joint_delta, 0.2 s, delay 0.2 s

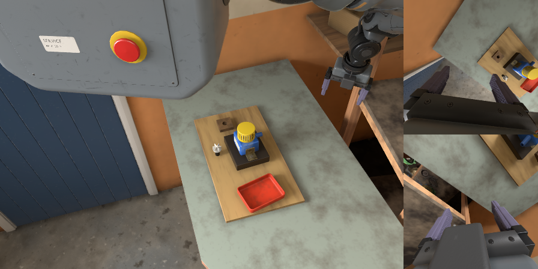R joints 29 65 -61 87 -50 -20 -68, 411 -438 249, 15 4 -99, 25 97 8, 94. L joints 17 -8 -10 74 -2 -89 158, 533 95 282, 5 -9 -99, -58 -81 5, 94. Torso joints 770. Base. Camera -429 -237 998, 63 19 -75, 19 -98 -9

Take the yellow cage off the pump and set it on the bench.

B503499476
